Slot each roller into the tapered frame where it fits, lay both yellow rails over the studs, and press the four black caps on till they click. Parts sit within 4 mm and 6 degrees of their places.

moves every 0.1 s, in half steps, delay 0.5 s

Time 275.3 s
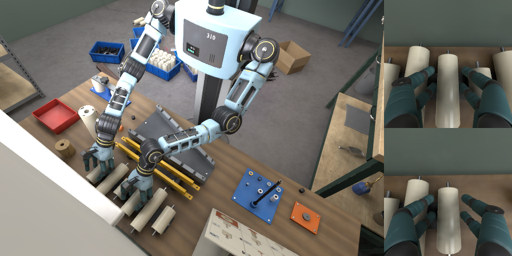C553 R418687332468582452417500555049t519467631i519532631m481532631r481468631e443639435 L459686306468582452417500555048t519532631i519468631m481472633r481528633e544641371

Rm500489501r500511501
Rm500492502r500508502
Rm500492502r500508502
Rm500492501r500509501
R500500502m500490500r500511500
Rm500489499r500511499
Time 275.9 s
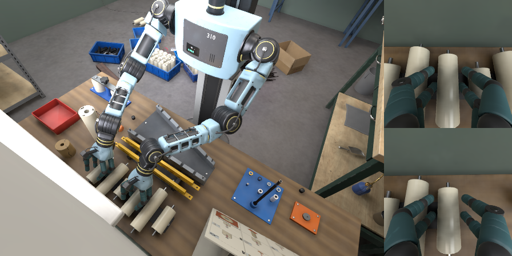C553 R418687332468582452417500555049t519467631i519532631m481532631r481468631e443639435 L459686306468582452417500555048t519532631i519468631m481472635r481528635e543641370

hold
hold
hold
L502494502
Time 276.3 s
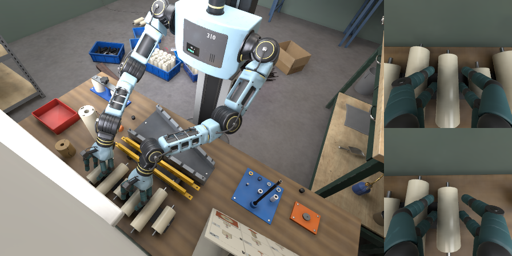C553 R418686333468582452417500555049t519467631i519532631m481528634r481472634e443639435 L459686306468582452417500555048t519532631i519468631m481472635r481528635e543641370

L502484502e503492492
L502464502e503490488
L500444504
L506428513
L512420531
L526428563
L538444596
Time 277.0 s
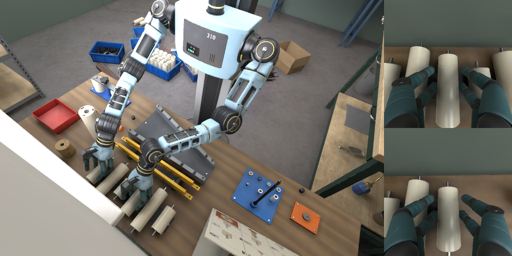C553 R418686332468582452417500555049t519467631i519532631m481528635r481473635e443639435 L459686306468582452417500555048t519532631i519468631m481472635r481528635e544641370

L549464621e553550526
L552476635e554550534
L553486639e553548538
L553492641e547544543
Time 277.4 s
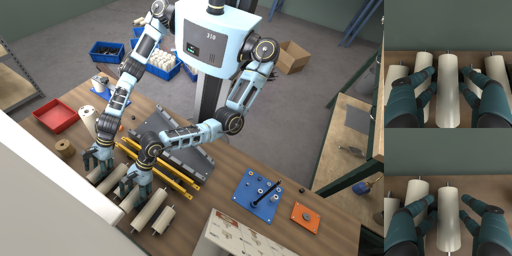C553 R418686332468582452417500555049t519467631i519532631m481528635r481473635e443639435 L460676308468582452417500555048t519532631i519468631m481472635r481528635e545641369

L553496641e544540545
L553498641e542536547
L553502641e540534548
L553506641e538530550
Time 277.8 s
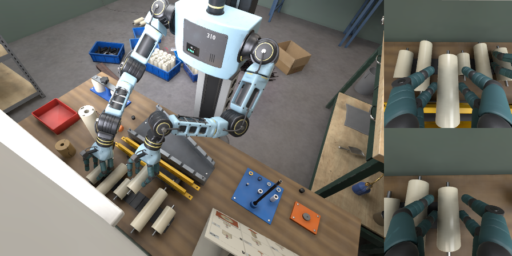C553 R418686333468582452417500555049t519467631i519532631m481528635r481473635e443639435 L466668324468582452417500556048t519532631i519468631m481472635r481528635e553648372

L552514635e536528550
L547522621e536524546
L535526590
L521526556
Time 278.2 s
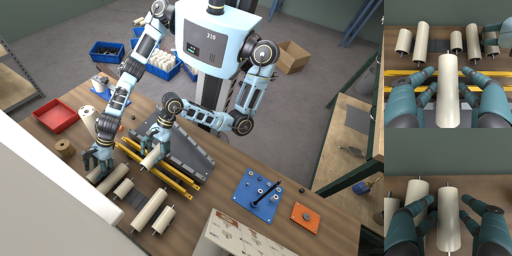C553 R418686333468582452417500555049t519467631i519532631m481528635r481473635e443639435 L475667346468581452417500556048t519532631i519468631m481472635r481528635e562655379

L512520529
hold
hold
hold
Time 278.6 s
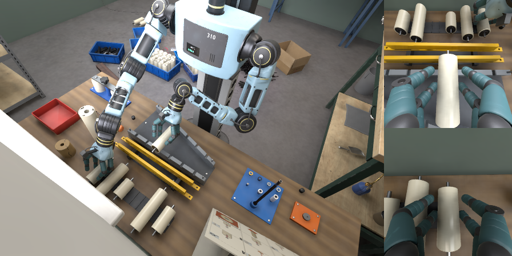C553 R418686333468582452417500555049t519467631i519532631m481528635r481473635e443639435 L483669367468581452417500556048t519532631i519468631m481472635r481528635e568659387

hold
hold
hold
L500498500
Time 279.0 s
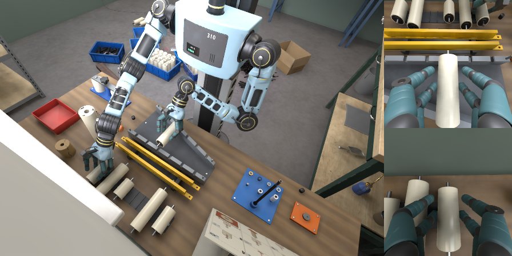C553 R418686332468582452417500555049t519467631i519532631m481528635r481473635e443639435 L485673374468582452417500555048t519532631i519468631m481472635r481528635e571661390

L498500500
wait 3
L502504504498500502500
L503510508494500503500
L503520508
L503528506496500502500
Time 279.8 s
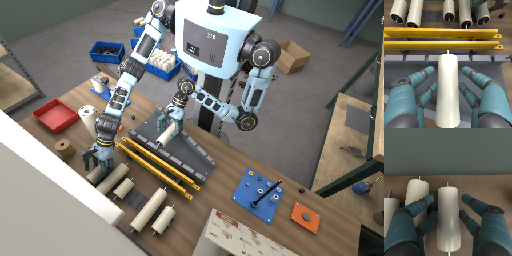C553 R418686333468582452417500555049t519467631i519532631m481528635r481473635e443639435 L485673374468582452417500555048t519532631i519468631m481472635r481528635e571661390

L500534502
L498532498
L498530498
L500526498
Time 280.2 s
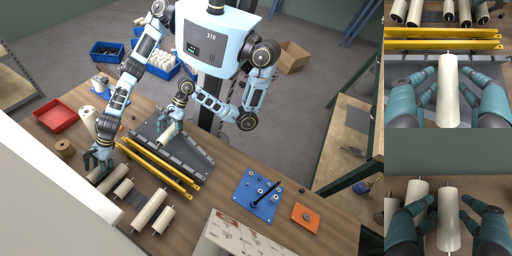C553 R418686333468582452417500555049t519467631i519532631m481528635r481473635e443639435 L485674374467581451417500555048t519532631i519468631m481472635r481528635e572661390

L500522500
L502516500
L500510500
hold
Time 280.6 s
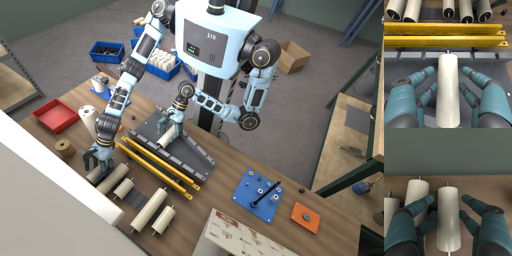C553 R418686333468582452417500555049t519467631i519532631m481528635r481473635e443639435 L485679374467580450417500555048t519532631i519468631m481472635r481528635e574661391

hold
hold
Li500499500m500494500r500505500
Lm500492500r500508500
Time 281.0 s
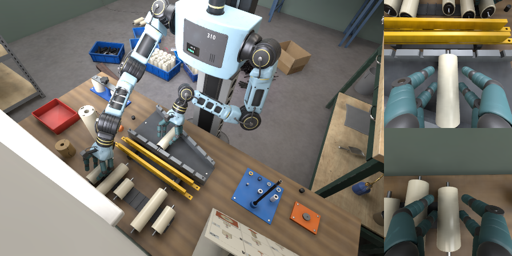C553 R418686333468582452417500555049t519467631i519532631m481528635r481473635e443639435 L485683374467580450417500555048t519532631i519468631m481472635r481528635e575661392

Lm500490500r500510500
Lm500495499r500505499
Lm500500498r500501498
L502500502m500500498r500500498
Lm500501498r500499498
Lm500501498r500498498
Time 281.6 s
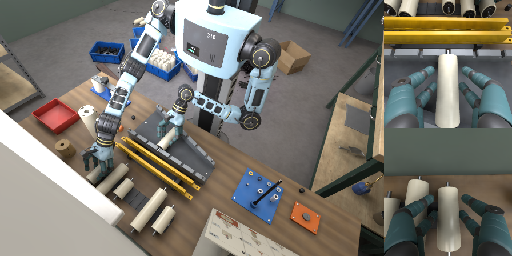C553 R418686333468582452417500555049t519467631i519532631m481528635r481473635e443639435 L485683374467580450417500555048t519532631i519468631m481469635r481531635e575661392

Lm500502498r500498498
hold
Lm500501499
hold
